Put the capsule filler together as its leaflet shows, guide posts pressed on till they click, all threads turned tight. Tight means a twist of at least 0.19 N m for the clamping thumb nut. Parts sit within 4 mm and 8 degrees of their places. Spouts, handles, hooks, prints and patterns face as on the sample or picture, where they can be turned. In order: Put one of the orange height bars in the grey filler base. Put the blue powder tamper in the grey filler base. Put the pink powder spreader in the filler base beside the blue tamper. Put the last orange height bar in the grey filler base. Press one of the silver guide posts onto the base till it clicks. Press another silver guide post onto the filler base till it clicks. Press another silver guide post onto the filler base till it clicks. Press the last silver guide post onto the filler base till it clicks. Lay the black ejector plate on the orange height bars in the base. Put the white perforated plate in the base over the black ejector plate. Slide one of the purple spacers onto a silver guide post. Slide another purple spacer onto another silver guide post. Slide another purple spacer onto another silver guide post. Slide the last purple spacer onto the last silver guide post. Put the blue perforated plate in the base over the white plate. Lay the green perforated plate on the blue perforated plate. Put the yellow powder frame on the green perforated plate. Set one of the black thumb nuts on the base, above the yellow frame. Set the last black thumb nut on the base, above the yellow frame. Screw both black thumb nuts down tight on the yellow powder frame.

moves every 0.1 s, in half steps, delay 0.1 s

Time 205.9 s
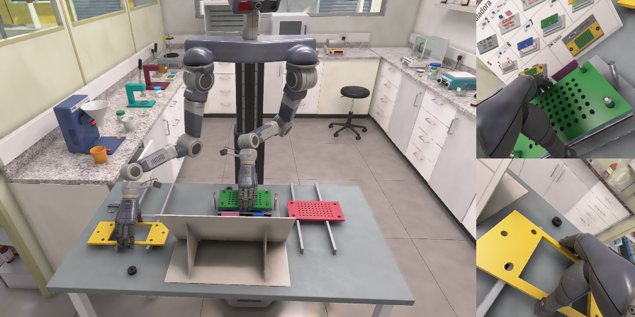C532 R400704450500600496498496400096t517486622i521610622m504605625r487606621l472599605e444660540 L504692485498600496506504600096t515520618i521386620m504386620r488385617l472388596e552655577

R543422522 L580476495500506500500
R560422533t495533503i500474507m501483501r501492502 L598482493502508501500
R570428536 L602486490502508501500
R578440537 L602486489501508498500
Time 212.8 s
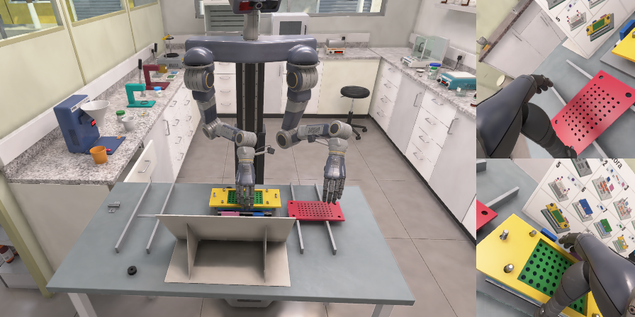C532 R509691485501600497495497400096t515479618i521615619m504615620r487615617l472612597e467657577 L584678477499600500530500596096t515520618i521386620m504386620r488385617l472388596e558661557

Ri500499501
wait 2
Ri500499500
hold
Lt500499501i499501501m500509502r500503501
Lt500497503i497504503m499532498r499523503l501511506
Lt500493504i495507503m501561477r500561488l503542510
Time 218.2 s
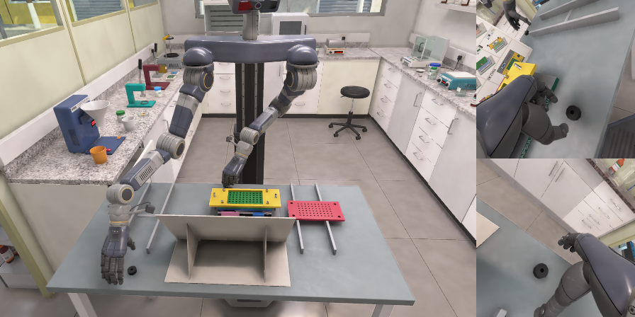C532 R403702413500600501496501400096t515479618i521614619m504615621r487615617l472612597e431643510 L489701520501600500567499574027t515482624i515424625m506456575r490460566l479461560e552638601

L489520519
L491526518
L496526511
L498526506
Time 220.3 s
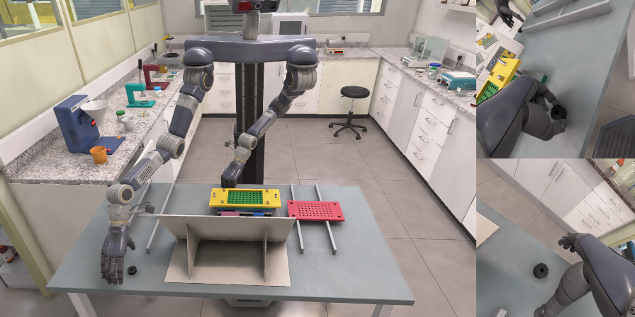C532 R403702413500600501496501400096t515479618i521614619m504615621r487615617l472612597e431643510 L487709523500600501567500574014t515474624i515433625m506456574r490460566l479461560e552639601

Lm500500497r500500497
Li501510498m500500497r500500497l501499497
Lm500500497r500500497
Lm500500497r500500497l500500498
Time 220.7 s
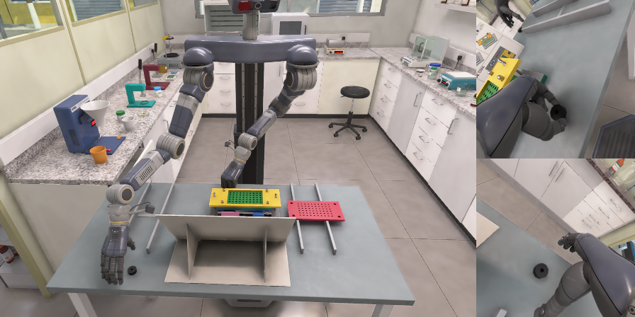C532 R403702413500600501496501400096t515479618i521614619m504615621r487615617l472612597e431643510 L487709523500600501567499574012t515472624i515434625m506456570r490460562l479460556e552639601

Li502510497m500500497r500500497l500500498
Rt500501501i499499501m500493501r500498501
Rt500503502i497497502m500468499r500481503l500492505 Lm500500497r500499497l500499498
Rt500507504i495494504m501438477r501442491l503463510
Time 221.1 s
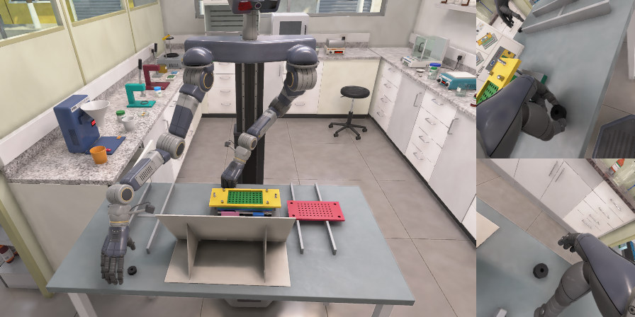C532 R403702413500600501496501400096t515480619i521613620m504611621r487614617l472612597e431643510 L487709523500600501567500574012t515473624i516434625m507456567r491460559l479460554e552639601

Rt500509504i495493503m502440462r502429461l506434491 Lm500500497l500499498
Rt500506503m501463460r502450451l506439464
Ri498497501m501488474r502481460l504466454 Lm500499498r499499499
Rm501497492l502492472
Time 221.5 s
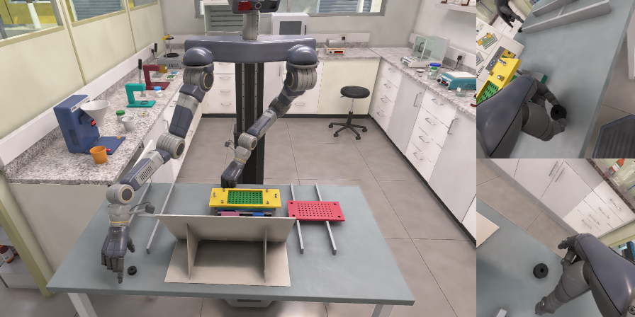C532 R403702413500600501496501400074t515487623i516606623m506545583r489541577l478541580e431643510 L487709523500600501567499574013t515473624i516434625m507456564r491459557l478459552e552639601

Rm500499494r500499494
Rr500500497l501500496 Lr500498499l500499499
Rl500500498
Rm500500499l500500498
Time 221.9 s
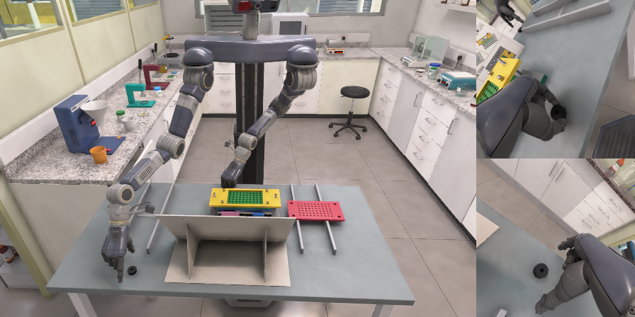C532 R403702413500600501496501400072t515488623i515605624m506544575r490540567l479539561e431643510 L487709523500600501567499574013t515473624i516434625m507455563r490458556l478458551e552639601

Rl500500499
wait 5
Rt500502501i500494502 L502478501
Rt500510502i500483502 L504456500
Rt500512501i500483501 L510436495500498500500
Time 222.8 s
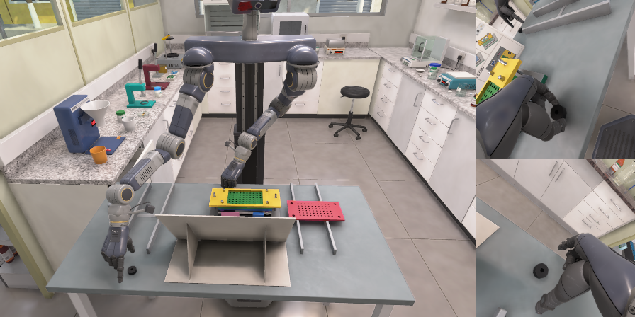C532 R403702413500600501496501400070t515489623i515602625m506544574r490540566l479539560e431643510 L487706523500600501567500574013t515473624i516434625m507455563r490457556l478458551e552637602

Rt500513501 L520422486499496502500
Ri500490499 L538422471499492502500
Ri499488500 L554434458500490500500
Rt500503498i500494500 L566452448501488498500e490512488
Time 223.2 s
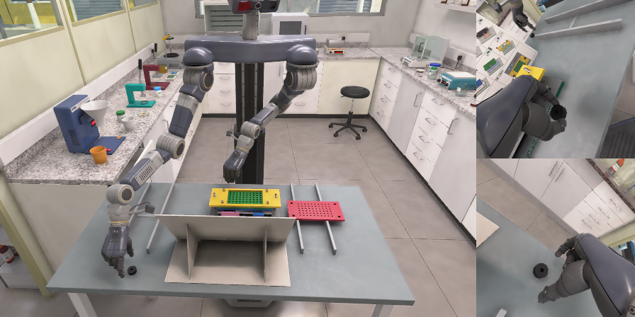C532 R403702413500600501496501400045t515504626i515584625m506544574r490540566l479539560e431643510 L493690518499600500564500577013t515473624i516434625m507455563r490457556l478458551e553636603

Rt500507499i500495500 L573468441500486500500
Rt500510499 L574474438500486500500
Rt500511500i500497500 L575476436498486499500
Rt500503500i500495500l500500499 L576478438498484499500
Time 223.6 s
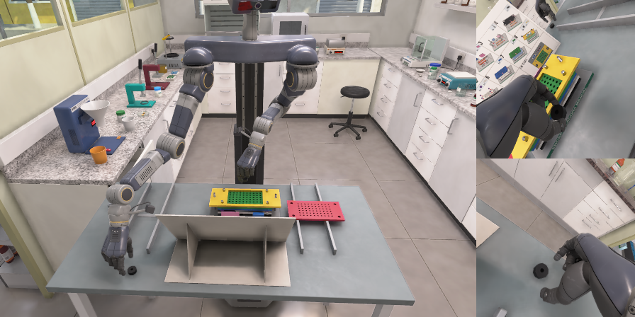C532 R403702413500600501496501400034t515511624i515577625m506544574r490540566l479539560e431643510 L508683505499600500556500583013t515473624i516434625m507455563r490457556l478458551e551642597

Rt501513499i502484498m500500498r500500498l500500498 L576480438500484500500
Rt500499500i500499500m500500501r500500499l501500500 L576478438500486500500
Rt501512499i501492499m500500499r500500499l501500499 L576478438498486499500e490542435
Rt499498500i498509501m500500501r500500501l500500501 L573482441498486499500e495538432
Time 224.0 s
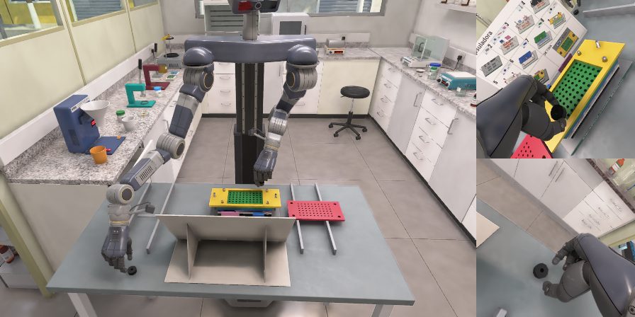C532 R403702413500600501496501400023t516519624i516569625m506543574r490540565l479539559e431643510 L525678491499600500546501589013t515473624i516434625m507455563r490457556l478458551e549651584

L566490448501486498500e504534436
Ri499508501l500500501 L545508465
Ri500503500 L523526485500496500500
L508520496
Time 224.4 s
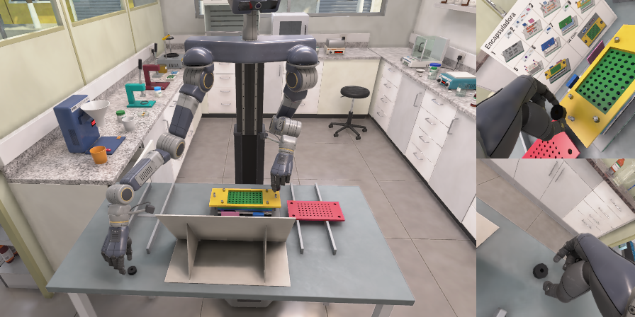C532 R403702412500600501496501400027t515518624i515576626m506543574r490540566l478539560e431643510 L537678481500600500539500592013t515473624i516434625m507455563r490457556l478458551e549655576

hold
hold
hold
L501500503
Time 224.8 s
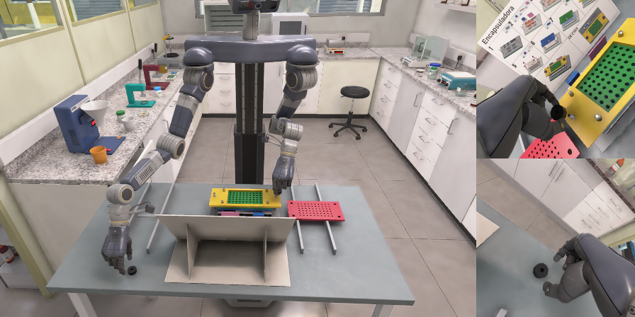C532 R403702413500600501496501400027t515518624i515576625m506543574r490540566l479539560e431643510 L537680481500600500538500592013t515473624i516434625m507455563r490457556l478458551e549655576

L500502506
L497504508
L497504509
L497504509
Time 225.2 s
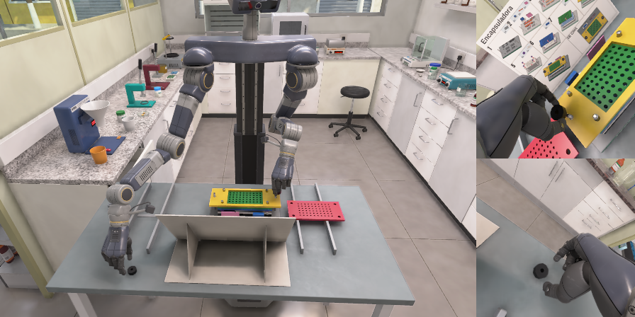C532 R403702413500600501496501400027t515518624i515576625m506543574r490540566l479539560e431643510 L536681482500600500538500592013t515473624i516434625m507455563r490457556l478458551e548654578

L497504509t502490498
L497506509
L500506506
L501506503
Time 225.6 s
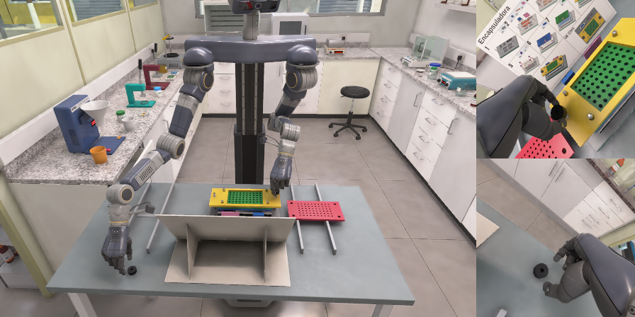C532 R403702413500600501496501400027t515518624i515576625m506543574r490540566l479539560e431643510 L535682483500600500538500592013t516473624i516434625m507455563r490457556l478458551e548652580

L502506501
L502506501
L502506501
L501508503
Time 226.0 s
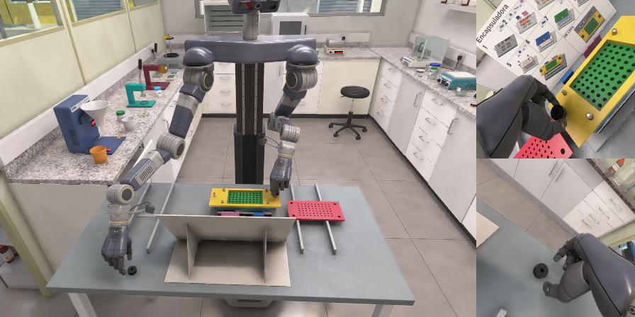C532 R403702413500600501496501400027t515518624i515576625m506543574r490540566l479539560e431643510 L535683483500600500538500592013t516473624i516435625m507455563r490457556l478458551e547652581

L503512503
L502512501
L502510501
L501510503
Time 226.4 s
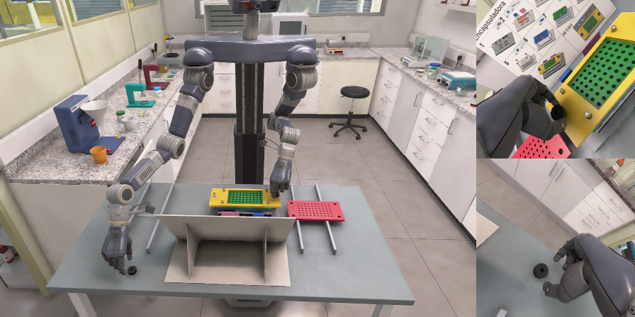C532 R403702413500600501496501400027t515518624i515576625m506543574r490540566l479539560e431643510 L535686483500600500538500592013t516473624i516435625m507455563r490457556l478458551e547652581

hold
hold
L501500503
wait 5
R514512503 Lt501495499i501504499
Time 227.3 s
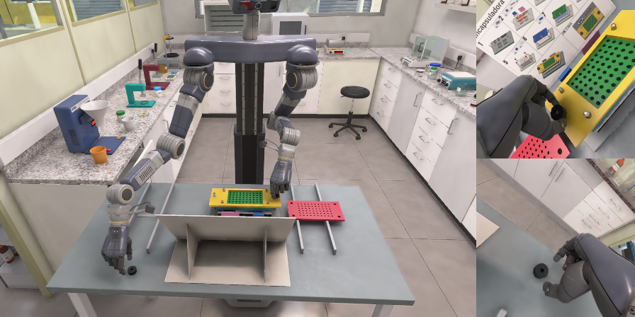C532 R403702413500600501496501400027t515518624i515576625m506543574r490540566l479539560e431643510 L535686483500600500538500592013t516473624i516435625m507455563r490457556l478458551e547652582

R522526504 Lt500501500i500501500
R518530504 Lt500502500i500499500
R508526503 Lt500503500i500498500
R501516503 Lt500504500i500496500
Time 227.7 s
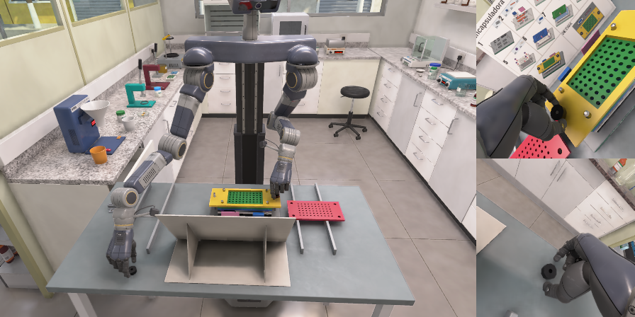C532 R407708413500600501496501400027t515518624i515576625m506543574r490540566l479539560e432644510 L535686483500600500538500592016t515475624i516433625m507455563r490457556l478458551e547652582

Lt500505500i500495500m500501503r500501502l500501501
R502496501497500501500 L502498501m500500506r500503503l501503503
Rt500504500i500496500 Li500497500m500500506r500501505l500501504
Rt500505500i500495500 Lm500500506r500501503l501502504
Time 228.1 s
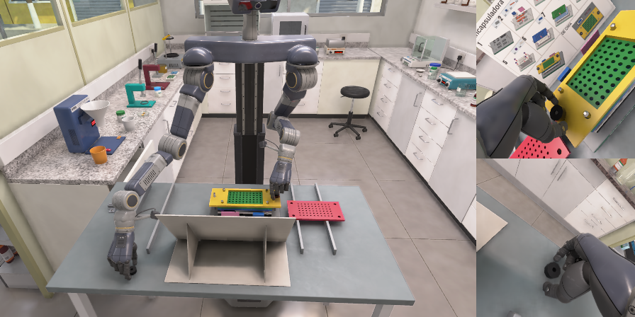C532 R406709413500600500496500400027t515518624i515576625m506543574r490540566l479539560e433644510 L535687483500600500538500592022t515479624i516428625m507456567r490459558l478460553e547652582

R501498503 Lm500501505r500499505l501501506
Rt500504500i500495500 Lm500501504r500501505
Ri500495500 Lm500500503r500501505
Rt500503500 Li500499500
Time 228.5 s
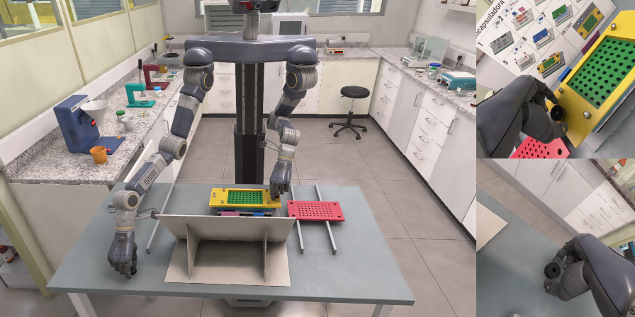C532 R406709413500600500496500400019t515523624i515570625m506543574r490540566l479539560e433644510 L535686483500600500538500592023t515480624i516427625m507457573r490459564l479461559e547652581

Rt500503500i500495500
Rt500503500i500495500
Rt500501500i500497499
Rt501506499i501494498m500500498r500500498l500500498
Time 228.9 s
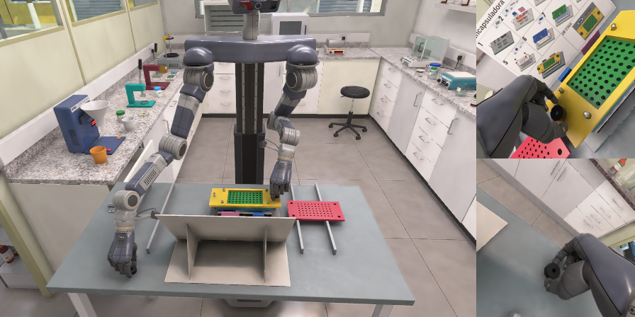C532 R406709413500600500496500400016t515525624i515567626m506543574r490540566l479539560e433644510 L535686483500600500538500592024t515480624i516426625m507456574r490460566l479461559e547652581

Rt501511498i501490497m500500497r500500497l501500497
Rt501511497m500500497
Rt501512497i501490497m500500497r500500497l501501497
Rm500500497r500500497
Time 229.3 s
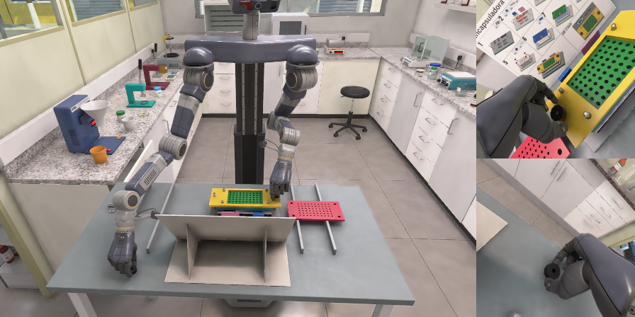C532 R406709413500600500496500400014t515526624i515566625m506544571r490540563l479539557e433644510 L535686483500600500538500592024t515480624i515426625m507456574r490460566l479461559e547652581

Ri502489498m500500497l500500498
Rm500500497r500500497l500500498
hold
R503494503i501489497m500500497r500501497l500501498 L501496503
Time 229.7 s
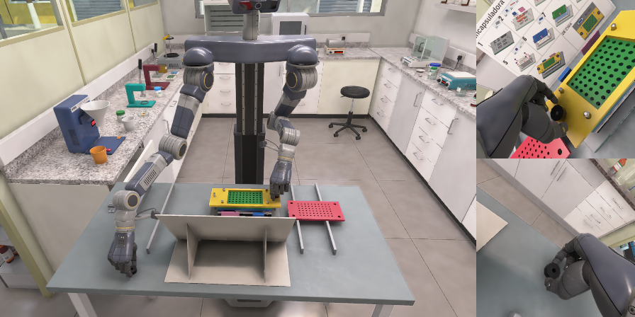C532 R406709413500600500496500400014t515526624i516566626m506544567r490540560l479540554e433644510 L535686483500600500538500592024t515480624i516426625m507456574r490460566l479461559e547652581

R504478508500498500500 L503478503500498500500
R506458519500496500500m500500497r500501498l500501498 L503460503500494500500i500499500
R513450545500492500500 L504460506500490500500t500496500i500503500m500500499r500500499
R522450572500486500500 L504468506500488500500t500500501i500501500m499500500r499500500
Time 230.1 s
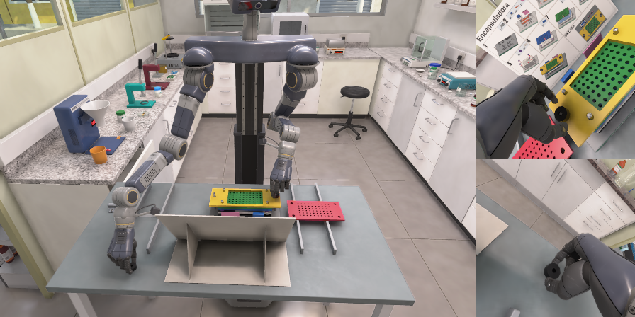C532 R407703416500600500498500400014t515526624i515565625m507544564r490541557l478541552e433648516 L535681483500600500535500594024t515480624i515426625m507456574r490460566l479461559e548652581

R525450588500482500500m500501499r499501499l500501499 L504482506t500496500i500503500r500500499
R528448593501480498500 Lt500502500i500499500m500500501r500500501
R530450592501480498500
R533452591503480499500r500502499 L502500501
